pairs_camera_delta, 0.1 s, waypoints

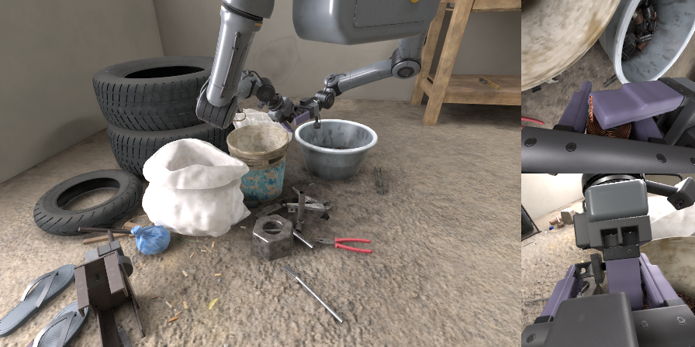R 116 -217 1115, -76 48 -43, -61 -32 72, 71. L 135 -202 1156, 58 50 64, 57 -82 13, 42. Base. Camera 777, -4 -85 -52

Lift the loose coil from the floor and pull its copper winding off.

R: position x=-1 y=-1 z=+0 rotation rx=+0.0 ry=+0.0 rz=+0.1 grip=-10 | L: position x=-29 y=-25 z=-34 rotation rx=+1.7 ry=-2.9 rz=+0.4 grip=-1 | base forward=+0 left=+0 turn_left=+0.0
